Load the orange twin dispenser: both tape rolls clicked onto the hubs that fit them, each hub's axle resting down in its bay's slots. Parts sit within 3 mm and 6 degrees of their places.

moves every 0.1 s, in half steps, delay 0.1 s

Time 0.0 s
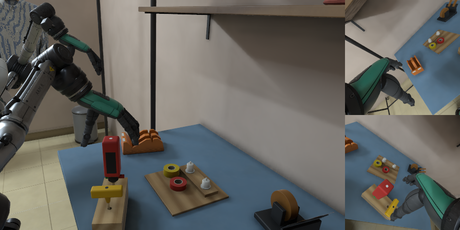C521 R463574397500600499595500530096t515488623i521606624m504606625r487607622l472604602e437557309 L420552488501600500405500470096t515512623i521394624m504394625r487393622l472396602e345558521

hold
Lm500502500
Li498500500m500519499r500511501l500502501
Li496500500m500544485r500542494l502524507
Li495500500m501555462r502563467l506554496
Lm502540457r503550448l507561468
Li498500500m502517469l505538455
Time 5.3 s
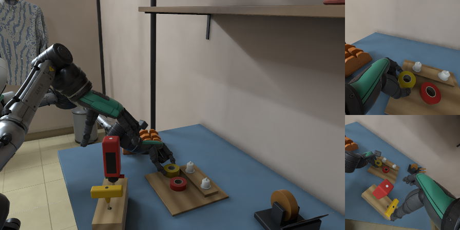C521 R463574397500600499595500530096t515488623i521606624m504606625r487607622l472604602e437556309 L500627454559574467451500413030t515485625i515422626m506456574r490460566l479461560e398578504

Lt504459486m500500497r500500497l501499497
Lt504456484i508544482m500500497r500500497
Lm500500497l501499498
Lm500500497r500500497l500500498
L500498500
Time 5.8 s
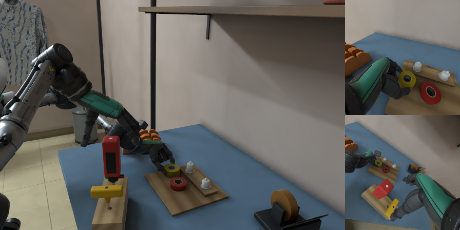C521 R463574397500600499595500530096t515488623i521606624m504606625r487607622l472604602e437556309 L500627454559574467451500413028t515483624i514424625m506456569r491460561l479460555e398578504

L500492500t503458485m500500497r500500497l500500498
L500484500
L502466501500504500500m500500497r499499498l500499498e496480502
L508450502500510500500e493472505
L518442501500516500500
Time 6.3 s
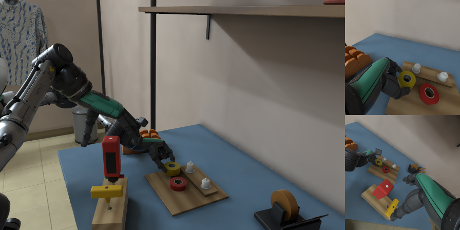C521 R463574397500600499595500530096t515488623i521606624m504606625r487607622l472604602e437557309 L501623454558574466450500413028t515483625i514423625m506456565r490460558l479459552e397576504

L528442503500522500500m500499499r500499499l500499499
L542458504500528500500
L553476505501530498500
L554496506501526498500t502458485r500498499e516502484
L548508505501520498500
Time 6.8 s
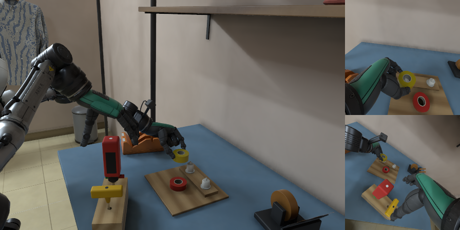C521 R463574397500600499595500530096t515488623i521606624m504606625r487607622l472604602e437557310 L510611454550574455433500426028t515483625i514423625m506455563r490458556l478458551e397573504

L533514503501512498500
L517518503500506500500
L506514501
L500510500
hold
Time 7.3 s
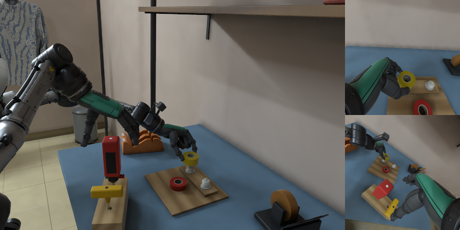C521 R463574397500600499595500530096t515488623i521606624m504606625r487607622l472604602e437557310 L517615455545574450425501434028t514483624i514423625m506455563r490457556l478458551e401575501

hold
L500500500
hold
L500500500498500499500
L500500500495500497500
L500502500493500496500
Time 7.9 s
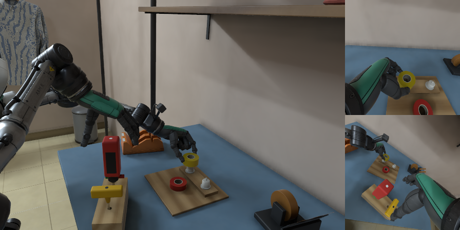C521 R463574397500600499595500530096t515488623i521606624m504606625r487607622l472604602e437557310 L517616455545574450425501434028t514483624i514423625m506455563r490457556l478458551e401576501

L500506500
L498508499
L498510499
L500510500
L500510500
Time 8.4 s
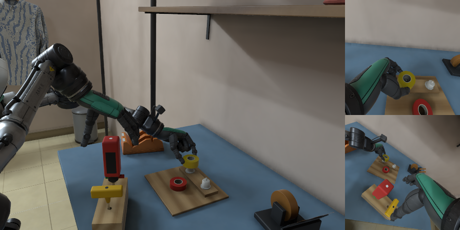C521 R463574397500600499595500530096t515488623i521606624m504606625r487607622l472604602e437557310 L518618455546572448425500434028t514483624i514423625m506455563r490457556l478458551e400578502

L500510500
L498510499
L498510499
L500510500
L500510500
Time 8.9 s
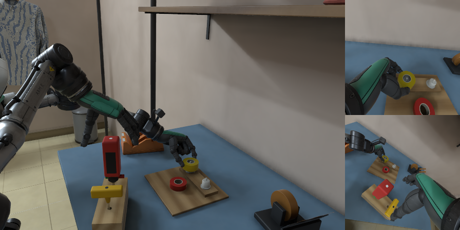C521 R463574397500600499595500530096t515488623i521606624m504606625r487607622l472604602e437557310 L518621455546571448425500434028t514483624i514423625m506455563r490457556l478458551e400579502

L500510500
L498510499e501498498
L498510499
L498512499
L500516500
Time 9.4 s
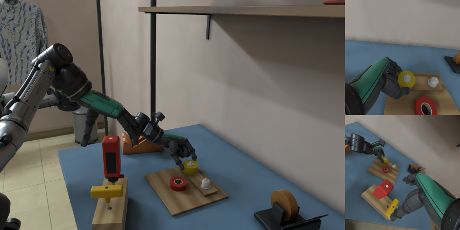C521 R463574397500600499595500530096t515488623i521606624m504606625r487607622l472604602e437556310 L518623455546571448425500434028t514483624i514423625m506455563r490457556l478458551e400580501

L500520500
L500524500
L501528498
L501532498
L501534498t503457484i507544483
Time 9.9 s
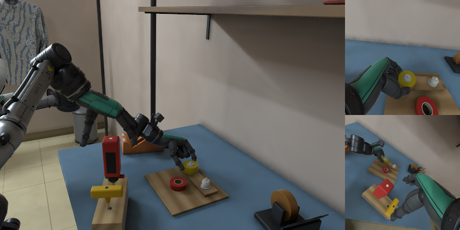C521 R463574397500600499595500530096t515488623i521606624m504606625r487607622l472604602e437557309 L517624455547571447425501434028t516483625i514423625m506455563r490457556l478458551e400581502

L501538498
L501542498
R506504501 L504504500500500500500
L505502499500500504500
hold
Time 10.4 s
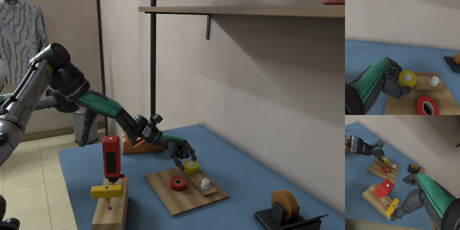C521 R462574397500600499595500530096t515488623i521606624m504606625r487607622l472604602e437557309 L517624455548570447425502434028t519482624i515423625m506455563r490457556l478458551e400582502

R500496500
hold
hold
L499504497501500503500
L499498497
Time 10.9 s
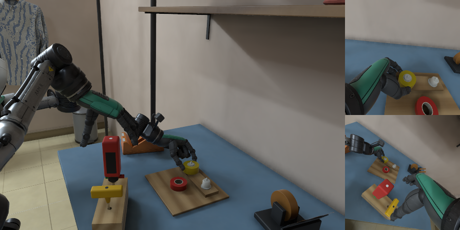C521 R463574397500600499595500530096t515488623i521606624m504606625r487607622l472604602e437557309 L518624455547571447425501434028t517483624i515423625m506455563r490457556l478458551e400581502

L499490497
L498476499502500501500
L498458503507502504500t504458484
L495446509514504508500e501458494
L489438519526508515500
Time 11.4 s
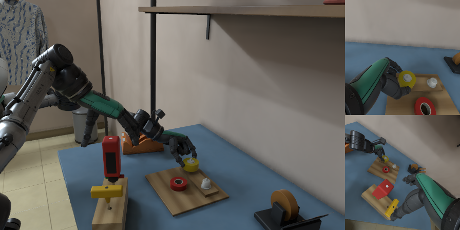C521 R463575397500600499595500530096t515488623i521606624m504606625r487607622l472604602e437557309 L517619455545573449425500434028t516482624i514423625m506455563r490457556l478458551e400578502

L480438530536512521500
L470446543541516524500
L462458552545516526500
L458466559549516527500e491460495
L458470564551516528500e490460494
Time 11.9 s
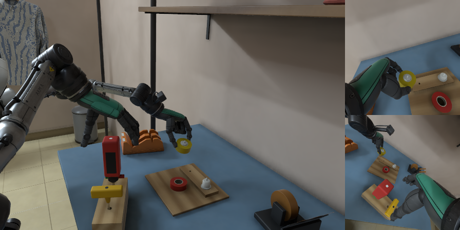C521 R463575397500600499595500530096t515488623i521606624m504606625r487607622l472604602e437557310 L510606465524593472417505444028t518482624i514423625m506455563r490457556l478458551e399566500

L456474563548516528500e490464497
L456482563548516528500e489470496
L456490563550516529500
L457496561550516529500
L458500559551518528500
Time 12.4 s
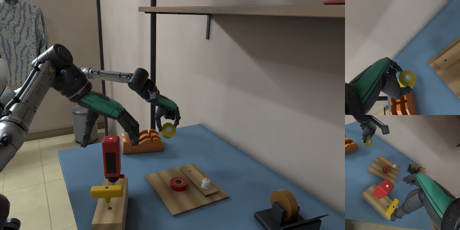C521 R463575397500600499595500530096t515488623i521606624m504606625r487607622l472604602e437557309 L497600484498599516408504460028t518482624i514423625m506455563r490457556l478458551e396557499

L457504558549516527500
L458508556546514525500e488486505
L461514554541514524500e483484506
L464518549533512519500e487494511
L469520542524508514500
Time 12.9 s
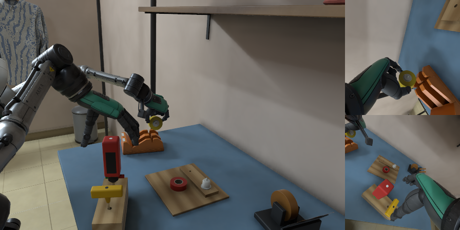C521 R463575397500600499595500530096t515488623i521606624m504606625r487607622l472604602e437557309 L485601501481580557403495475028t518482624i514423625m506455563r490457556l478458551e393553500

L475518531516504509500
L484514519509502505500
L492506509
hold
hold
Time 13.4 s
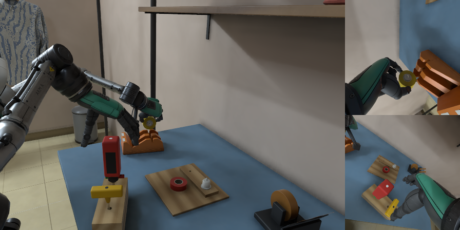C521 R463575397500600499595500530096t515488623i521606624m504606625r487607622l472604602e437557309 L479605509477570568403491478028t518482624i514423625m506455563r490457556l478458551e389554504

hold
hold
L501512498504502500500
L502522497510504499500
L502524497
L500520500
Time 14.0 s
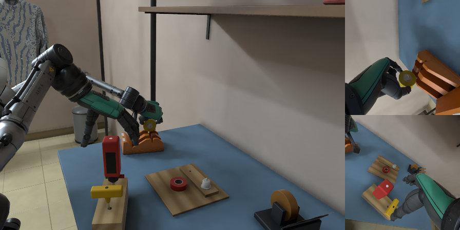C521 R463575397500600499595500530096t515488623i521606624m504606625r487607622l472604602e437557309 L480608508479567571403492479028t518482624i514423625m506455563r490457556l478458551e390554503

L499518497
L499516497
L499512497
L498510499
L499510502
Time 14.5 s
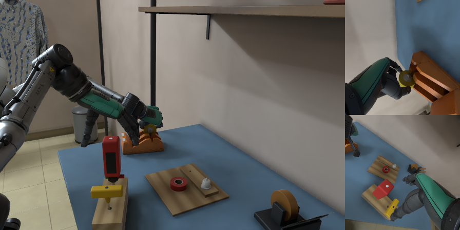C521 R463575397500600499595500530096t515488623i521606624m504606625r487607622l472604602e437557309 L480612508479567571403492479028t518482624i514423625m506455563r490457556l478458551e391556504

L500512504
L499514502e502498497
L500518500
L500518500
L500516500
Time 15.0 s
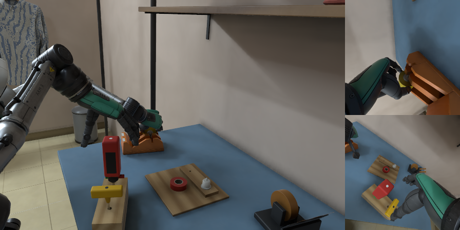C521 R463575397500600499595500530096t515488623i521606624m504606625r487607622l472604602e437557309 L480617508479567571403492479028t518482624i514423625m506455563r490457556l478458551e392557503

L498514499
L500510500
L500504500
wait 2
Lt501477495i504524495
Lt501500500i500500501
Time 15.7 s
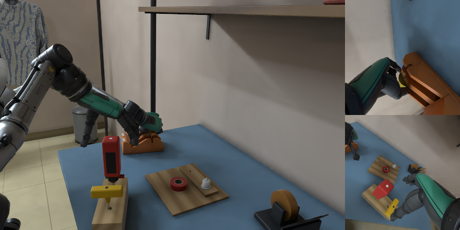C521 R463575397500600499595500530096t515488623i521606624m504606625r487607622l472604602e437557309 L480619508479567571403492479028t518482624i514423625m506455563r490457556l478458551e392558503

Lt500501500i500499500
Lt501501500i500499500
L499502502t501501500i500499500
Lt501502500i500498500
Lt500509500i501492500m500501504r500502504l501502502
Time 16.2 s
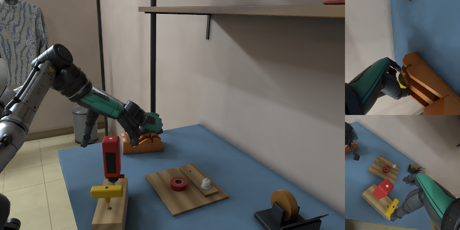C521 R463575397500600499595500530096t515488623i521606624m504606625r487607622l472604602e437557309 L480619508479567571403492479033t517486625i514420625m506455563r490457556l478458551e392559503

Lt498510499i501490499m500500506l500501503
Lt498506500i501494500m500500506r500502507l501502506
Lt498500500i501500500m500500506l500501504
Li500504500m500501505
Lt499498500i500503500r500500502l500500502
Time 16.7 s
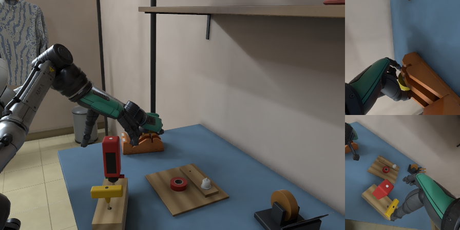C521 R463575397500600499595500530096t515488623i521606624m504606625r487607622l472604602e437557309 L480620509479567571403492479045t516494624i515412625m506456570r490459563l479460556e392559504

Lm500500502r500500502l501501502
Lt500499500r500500502l500500502
hold
Lr500500501l500500501
hold
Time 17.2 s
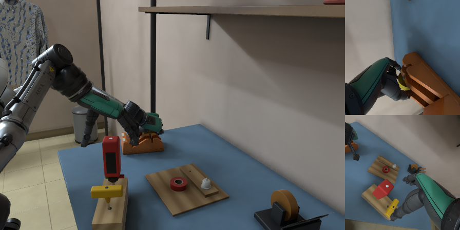C521 R463575397500600499595500530096t515488623i521606624m504606625r487607622l472604602e437557309 L480620509479567571403492479042t515492624i515415625m506456574r490459565l478461559e392559504

L498496499
L499486497
L500474496t500505500i500495500
L500464496
L501452494t500504500
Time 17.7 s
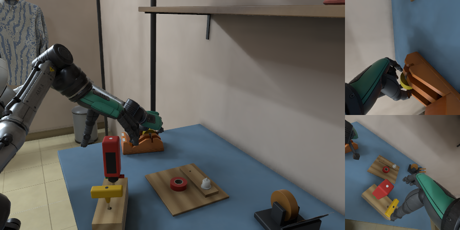C521 R463575397500600499595500530096t515488623i521606624m504606625r487607622l472604602e437557309 L480617508479567571403492479043t515493624i515413625m506456574r490460566l479461560e392558503

L503442490498498499500
L507440481493496496500e497476489
L509450468484494491500e500480488
L515464455472490484500e502490492
L519486444464486479500e507504495
